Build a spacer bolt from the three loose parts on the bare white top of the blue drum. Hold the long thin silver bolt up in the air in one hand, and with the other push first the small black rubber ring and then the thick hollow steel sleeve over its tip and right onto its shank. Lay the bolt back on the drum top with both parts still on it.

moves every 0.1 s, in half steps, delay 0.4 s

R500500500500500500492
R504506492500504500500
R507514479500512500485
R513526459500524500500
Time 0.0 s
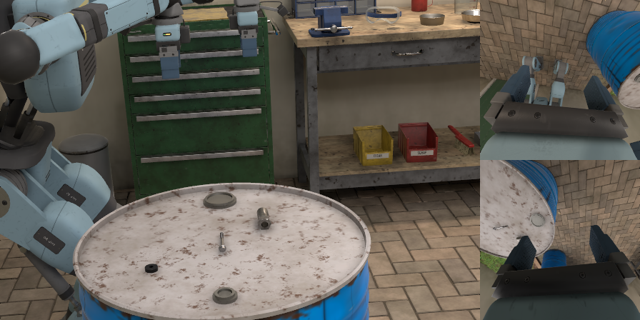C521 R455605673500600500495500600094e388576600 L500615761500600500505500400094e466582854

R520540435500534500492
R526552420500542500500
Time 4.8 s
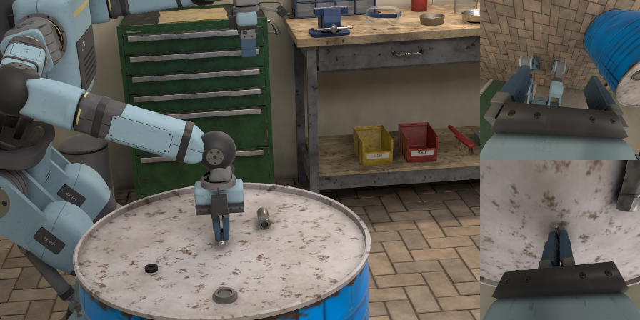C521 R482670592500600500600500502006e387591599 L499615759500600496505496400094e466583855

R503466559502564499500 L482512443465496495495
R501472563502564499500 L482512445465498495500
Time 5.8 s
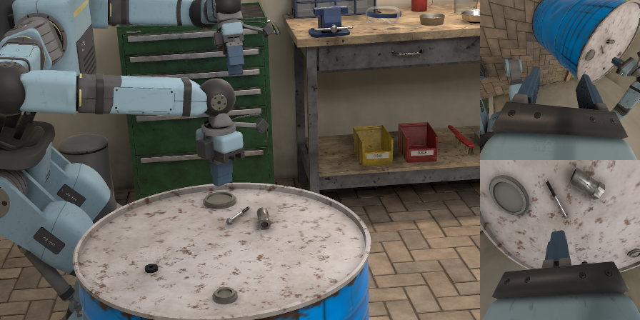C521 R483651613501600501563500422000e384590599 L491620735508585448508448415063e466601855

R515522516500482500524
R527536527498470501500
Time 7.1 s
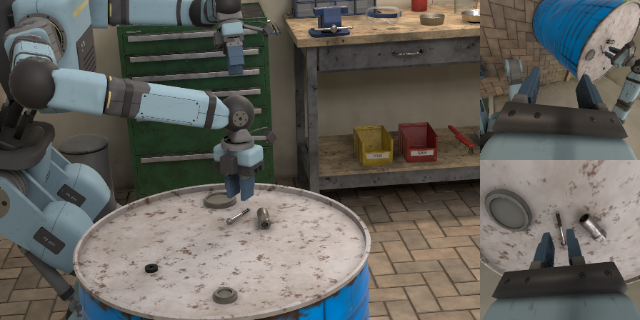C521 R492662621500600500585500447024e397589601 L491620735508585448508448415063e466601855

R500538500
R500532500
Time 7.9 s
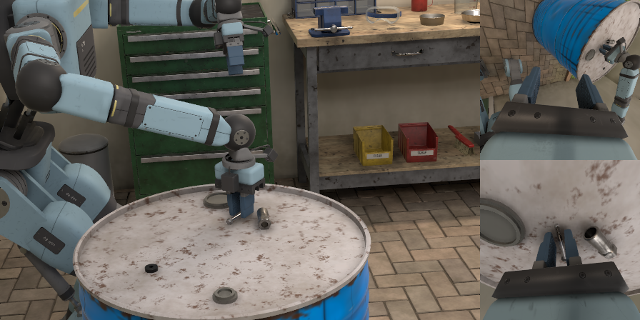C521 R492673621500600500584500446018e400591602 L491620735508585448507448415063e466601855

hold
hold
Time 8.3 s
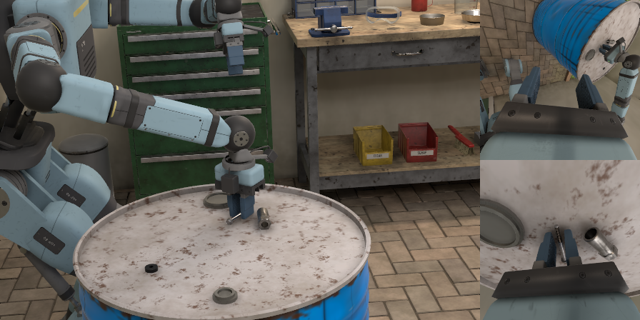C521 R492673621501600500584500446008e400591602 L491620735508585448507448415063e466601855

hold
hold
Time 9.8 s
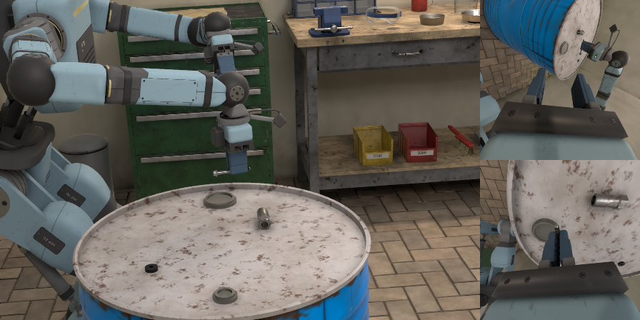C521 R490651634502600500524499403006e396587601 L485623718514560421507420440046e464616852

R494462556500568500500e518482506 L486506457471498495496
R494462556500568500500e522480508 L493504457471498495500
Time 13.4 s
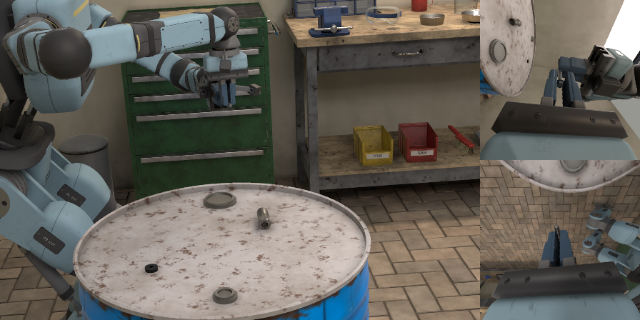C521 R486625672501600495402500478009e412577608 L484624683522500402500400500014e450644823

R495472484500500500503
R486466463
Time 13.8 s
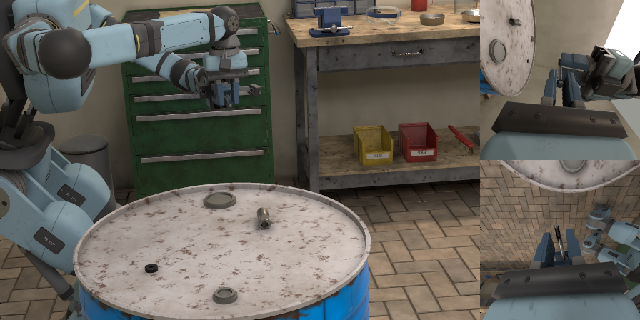C521 R486624672501600494402500478024e411577608 L484624683522500402500400500014e450644823

R469518410501500502504
R468532408
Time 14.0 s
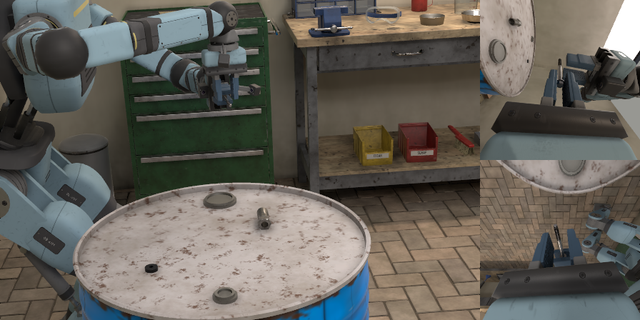C521 R485621670501600494402500478027e410577607 L484624683522500402500400500014e450644823

R470536408 L500500500497500500500
R470536408502500499500 L500500500492500499500
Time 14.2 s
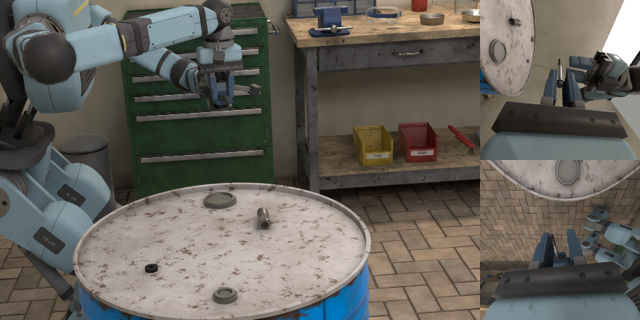C521 R482619660501600495402500478027e401580603 L484624683522500402500400500014e450644823

R469538410502500499503 L500500500485500497500
R468538408 L500498500478500495500
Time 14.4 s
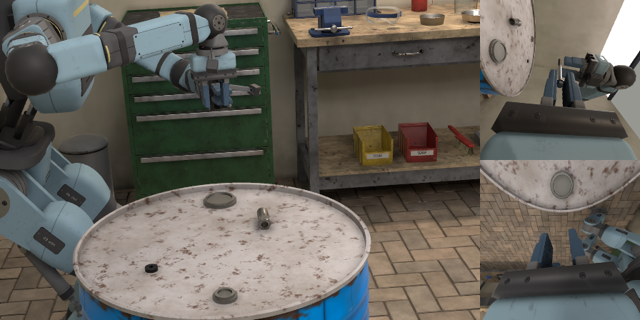C521 R479621652501600495402500478031e396582602 L484624683522500402500400500014e450644823

R468538408501500502500 L500496500477500493500
R470538408e444530501 L500496500477500493500
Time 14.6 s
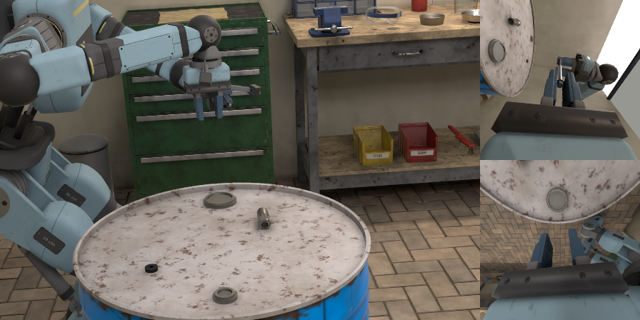C521 R476625642501600496402500478031e388587599 L484624683522498402500400502014e450644823

R469538410500500500504 L500498500475500494500
R469536410500500500500 L500498500475502494500
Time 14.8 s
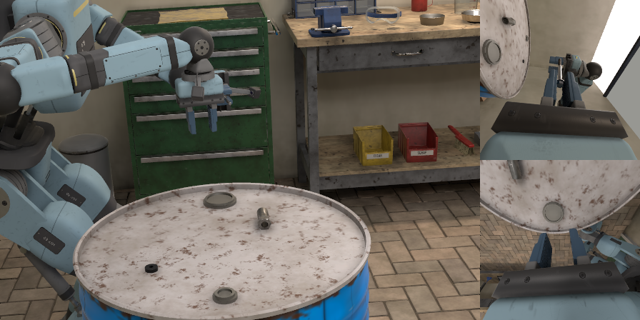C521 R472629632501600497402500478034e380590598 L484624683522492403498400508014e449645823

R468538408 L500496500475502494500
R469536410500500500500 L500496500476500496500
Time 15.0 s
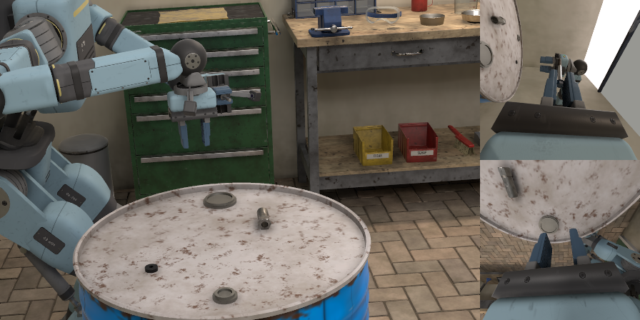C521 R468634621501600497402500478034e373593598 L484624683522482404496402517014e449647823

R470536408500500500504e465520505 L500498500476500496500
R470536408 L498498501475500494500
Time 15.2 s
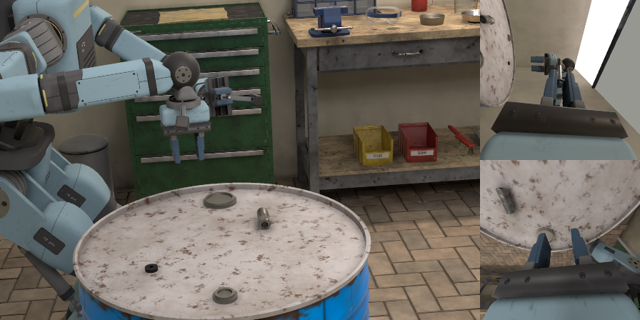C521 R465638611501600498403500478038e367596598 L484624683521473406494404527014e448648822

R469540410503500500500 L498498501475500494500
R469540410 L498500501475500494500
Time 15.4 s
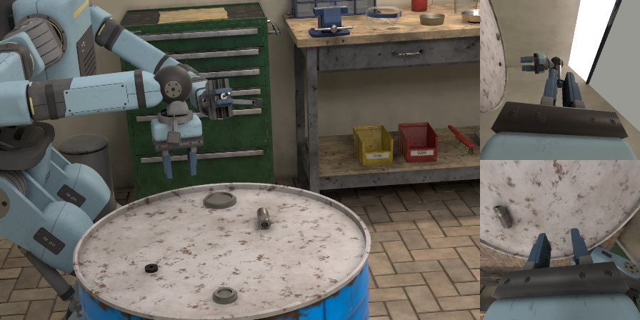C521 R461643599500600498403500478038e360599598 L484623683520462410492408538014e448648820

R471542416 L500498500478500495500
R474548426e496506501 L501498502482498497500
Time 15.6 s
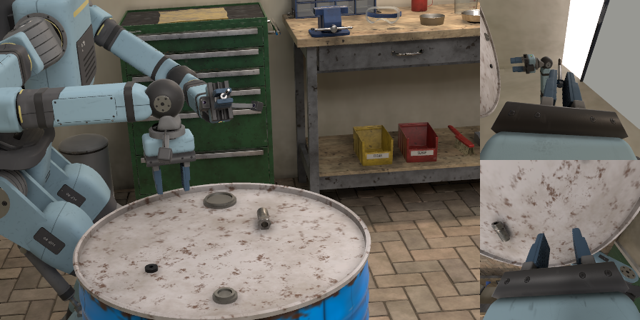C521 R458646591500600498403500478042e359600598 L484622683519455413491411544014e447648820

R479544442500502500503 L500498500488500497500
R488534463 L500500500493500498500
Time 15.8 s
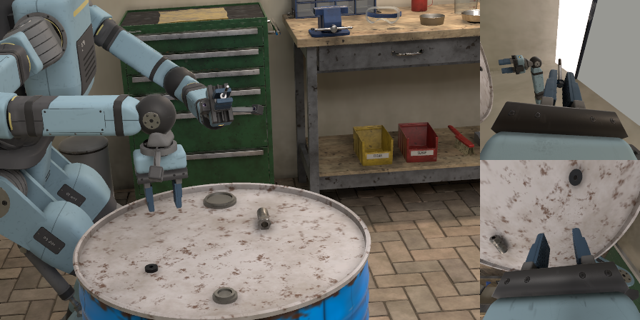C521 R454650581500600500403500478042e356601599 L484622683518446417489416552014e446648817

R495522481
hold
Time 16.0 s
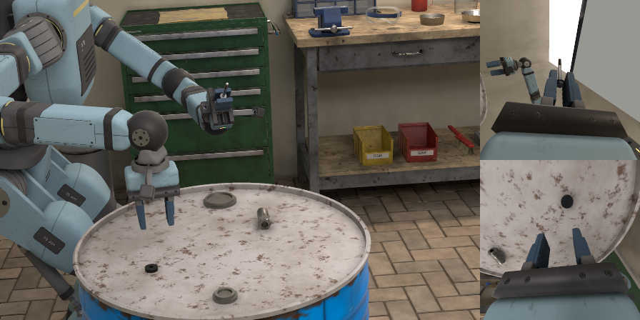C521 R451655572500600500403500478042e355601599 L484622683517440422487420559014e445649815

hold
hold
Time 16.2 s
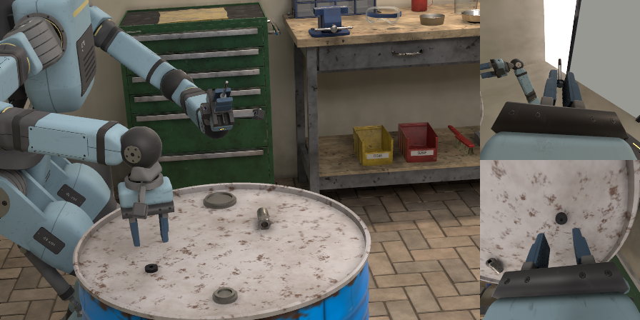C521 R449661566500600500402500478042e356601599 L484622683516436425486423562014e444649812

R500500500
hold
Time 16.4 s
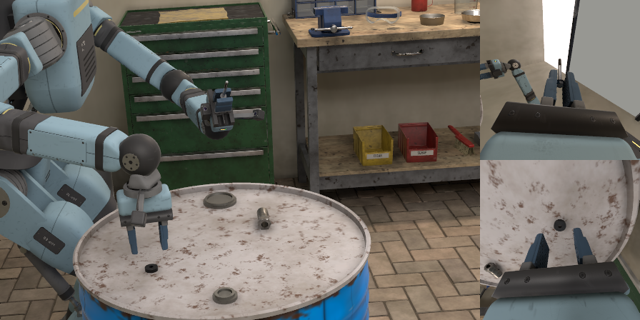C521 R449662565500600500402500478045e356601599 L484622683517436425486423563014e443649812

hold
R500508500
R500518500500498500495
R502530499
R502538499500500500493
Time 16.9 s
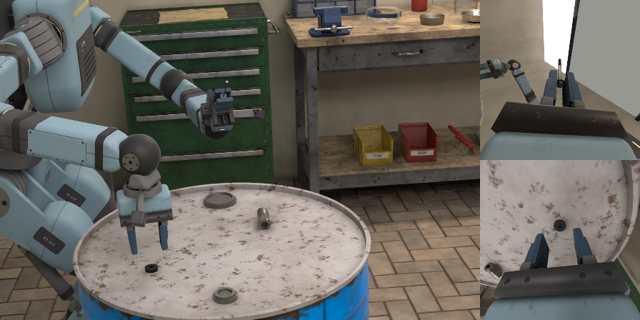C521 R449662565500600500402500478045e356601599 L484622683517436425486423562014e443649812

R500538500
R500532500
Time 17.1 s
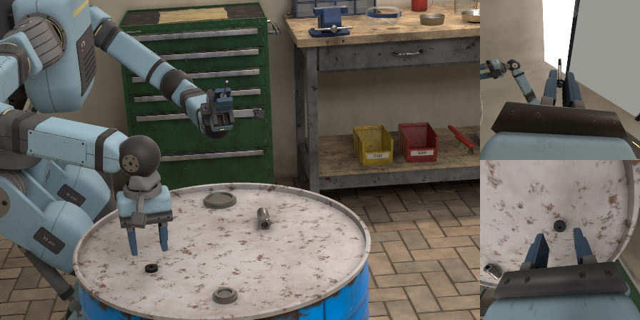C521 R449663565500600500402500478045e356601599 L484622683517436425486423562014e443649812

R500520500
R500510500
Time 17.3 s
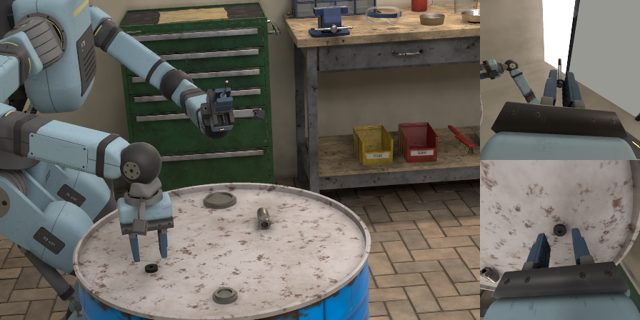C521 R449667565500600500403500478038e357600599 L484622683517436425486423562014e443649812

hold
hold
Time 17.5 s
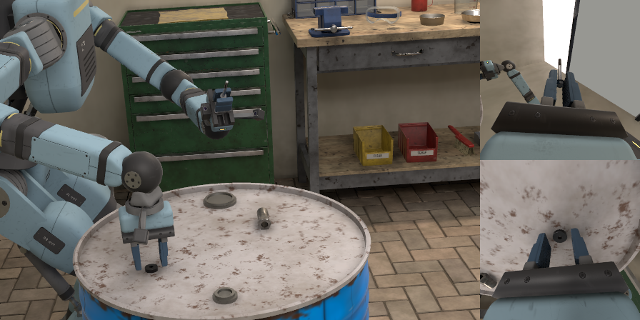C521 R449671565500600500403500478038e358600598 L484622683517436425486423562014e443649812

R500500500500500500462
hold
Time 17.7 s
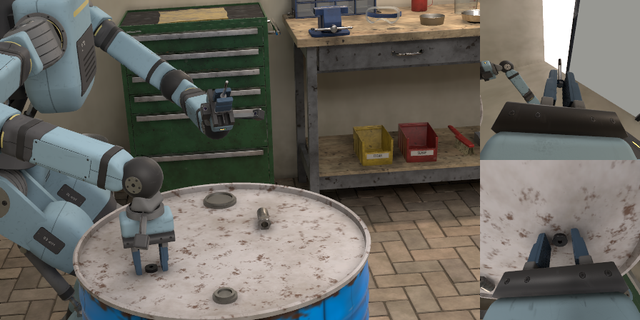C521 R449673565500600500403500478038e359599598 L484622683517436425486423562014e443649812

hold
hold
hold
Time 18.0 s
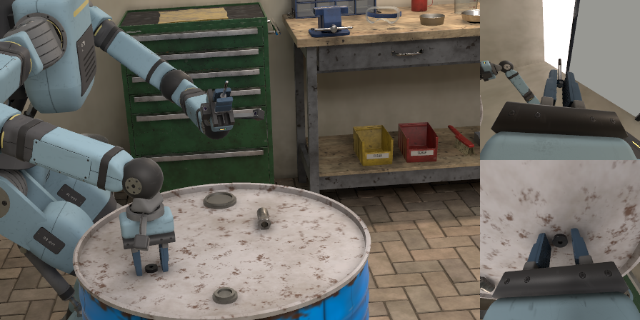C521 R449673565500600500403500478038e359599598 L484622683517436425486423562014e443649812

hold
hold
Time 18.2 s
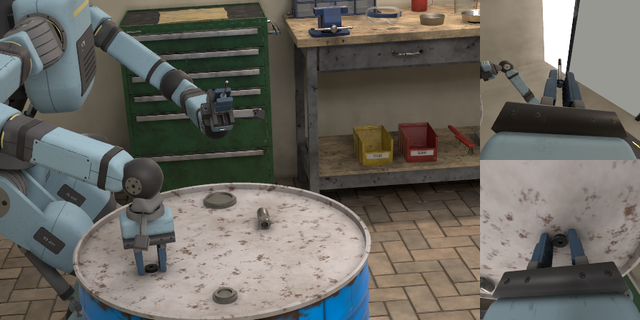C521 R449673565500600500402500478024e359599598 L484622683517436425486423562014e443649812

hold
R500486503e497506500
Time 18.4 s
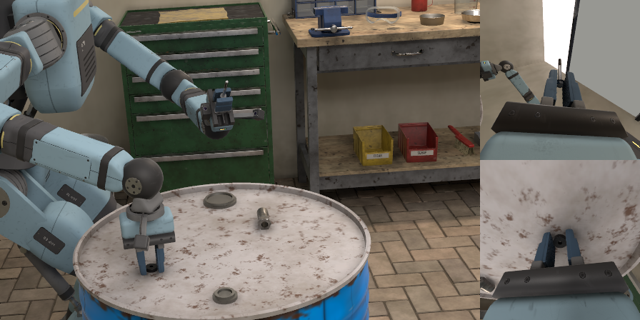C521 R449673565500600500402500478022e359599598 L484622683517436425486423562014e443649812

R503468507503500500500e491510502
R508448519508500501500e491508502
R512434534512500503500e500502500
R520432553518500506500e512498498
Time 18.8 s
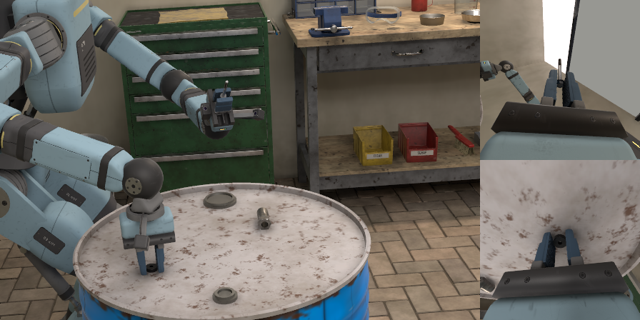C521 R449673565500600500403500478021e359599598 L484622683517436425486423562014e443649812

R528438567521500507500
R532444579522500505500
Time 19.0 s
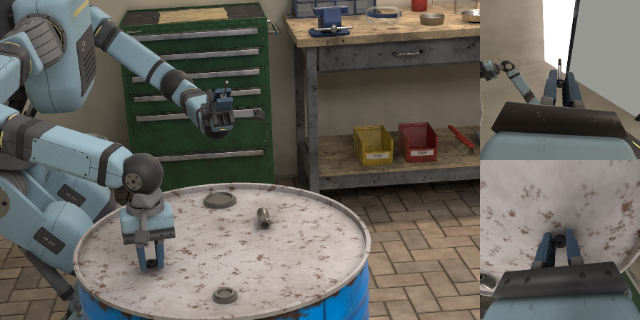C521 R449670565500600501402500478021e358600598 L484622683517436425486423562014e443649812

R535446585522500505500
R534448588522500505500
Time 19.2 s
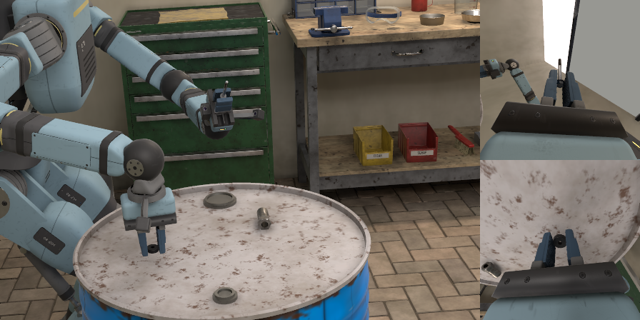C521 R450663569499600505403500478021e357601599 L484622683517436425486423562014e443649812

R534448588522500505500
R536448587524500504500
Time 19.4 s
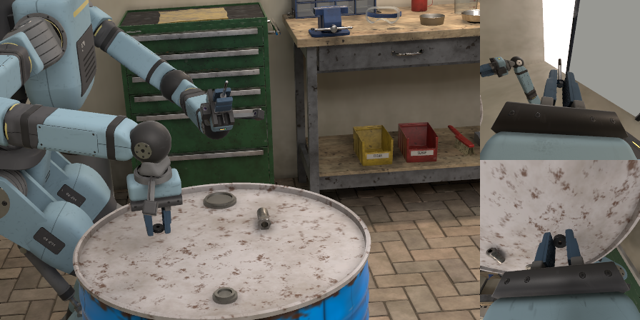C521 R453656576497599513402500478021e359600598 L484622683517436425486423562014e443649812

R536448587524500504500
R536448587522500505500
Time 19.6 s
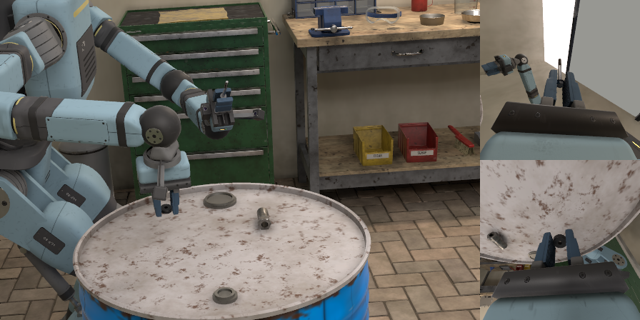C521 R457650585495598521402500478021e362599598 L484622683517436425486423562014e443649812

R534448588523500507500
R534448588523500507500
